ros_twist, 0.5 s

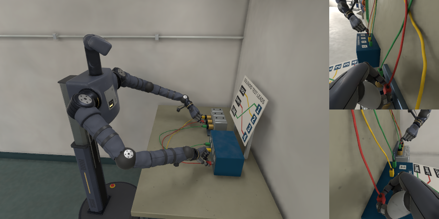R 698 -85 54, 72 6 -70, -8 100 0, 8, tips 16 31 124, 16 62 125, 7 45 63, -10 43 56, -22 42 51. L 664 380 56, 75 5 -66, -7 100 0, 7, tips 16 -31 124, 16 -60 126, 7 -45 62, -10 -43 55, -22 -42 50. Base. Camera 593 -986 856, -14 88 -46, 99 16 0

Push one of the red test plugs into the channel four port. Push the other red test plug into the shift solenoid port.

right_twist: {linear: {x: 0.014, y: 0.001, z: 0.001}, angular: {x: 0.00, y: 0.00, z: 0.00}}
right_gripper: {position: 0.000}
right_thumb: {thumb_x: -0.002, thumb_y: 0.004, thumb_z: -0.001}
right_index: {index_x: 0.000, index_y: -0.003, index_z: 0.000}
right_middle: {middle_x: 0.000, middle_y: 0.000, middle_z: 0.000}
right_ring: {ring_x: 0.000, ring_y: 0.000, ring_z: 0.000}
right_little: {little_x: 0.000, little_y: 0.000, little_z: 0.000}
left_twist: {linear: {x: 0.015, y: 0.002, z: 0.000}, angular: {x: 0.00, y: 0.00, z: 0.00}}
left_gripper: {position: 0.000}
left_thumb: {thumb_x: 0.000, thumb_y: 0.000, thumb_z: 0.000}
left_index: {index_x: 0.000, index_y: 0.000, index_z: 0.000}
left_middle: {middle_x: 0.000, middle_y: 0.000, middle_z: 0.000}
left_ring: {ring_x: 0.000, ring_y: 0.000, ring_z: 0.000}
left_little: {little_x: 0.000, little_y: 0.000, little_z: 0.000}
cmd_vel: {linear: {x: 0.000, y: 0.000}, angular: {z: 0.000}}
